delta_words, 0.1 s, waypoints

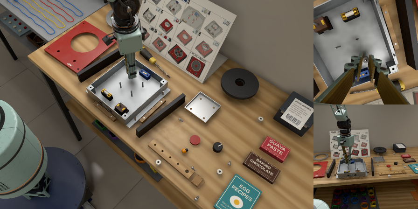R -106 888 740, 0 100 0, -31 0 95, 17. Base. Camera 947, 0 84 55, 100 0 0

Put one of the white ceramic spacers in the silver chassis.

R down 22 cw 1 close 7 B500500500
